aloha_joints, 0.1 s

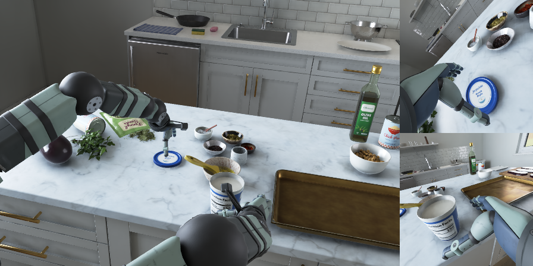R joints 110 0 29 70 -16 6 25, 652 100 82, 0 83 -55, 100 -1 -1, 81, tips 13 -23 96, 18 102 97, 3 103 98, -11 103 94. L joints 117 11 -24 63 3 -20 38, 652 480 57, 9 -2 -100, -60 -80 -4, 81, tips 13 22 96, 18 -101 97, 3 -102 99, -11 -102 95. Torso joints 727. Camera 170 -467 673, 47 75 -47, 86 -51 4
[2.046, 0.187, -0.426, 1.096, 0.044, -0.353, 0.657, 1.00, 0.013, 0.022, 0.096, 0.018, -0.101, 0.097, 0.003, -0.102, 0.099, -0.011, -0.102, 0.095, 1.921, 0.002, 0.507, 1.225, -0.279, 0.097, 0.430, 1.00, 0.013, -0.023, 0.096, 0.018, 0.102, 0.097, 0.003, 0.103, 0.098, -0.011, 0.103, 0.094, 0.727]

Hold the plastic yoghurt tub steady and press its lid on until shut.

[2.046, 0.187, -0.426, 1.095, 0.044, -0.353, 0.657, 1.00, 0.012, 0.022, 0.096, 0.018, -0.101, 0.097, 0.003, -0.102, 0.099, -0.011, -0.101, 0.095, 1.921, 0.002, 0.507, 1.225, -0.279, 0.096, 0.430, 1.00, 0.013, -0.024, 0.096, 0.018, 0.102, 0.097, 0.003, 0.102, 0.098, -0.011, 0.103, 0.094, 0.727]
